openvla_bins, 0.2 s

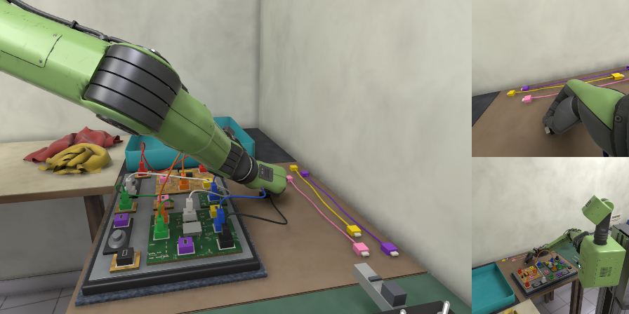R 84 77 812, 3 43 90, 100 5 -6, 0, tips 19 40 122, 17 53 124, 6 44 65, -10 41 59. Base. Camera 359, -1 -95 -32

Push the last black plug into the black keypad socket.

127 126 124 120 105 127 40 127 121 129 127 136 129 128 128 130 128 127 131 128 128 128
